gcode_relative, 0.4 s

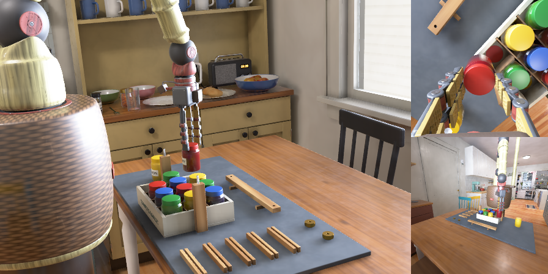R 443 263 183, 0 1 -100, -56 -83 0, 48. Camera 224 -1235 608, 17 95 -26, 98 -20 -7

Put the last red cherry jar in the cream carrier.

G91 G1 X-10.7 Y-33.6 Z-7.6 A0.0 B0.0 C0.0 S44.7
